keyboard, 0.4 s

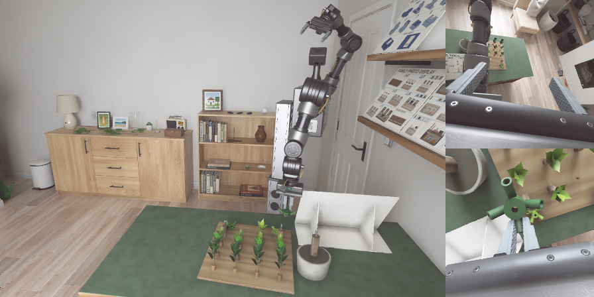R 299 615 1116, 0 100 7, -95 -2 32, 12. L 466 -145 1555, -60 59 -54, -79 -35 50, 110. Base. Camera 1627, 0 29 96, 100 -1 0

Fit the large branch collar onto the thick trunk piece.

R> d50 r27 s86 k3 q18 x12
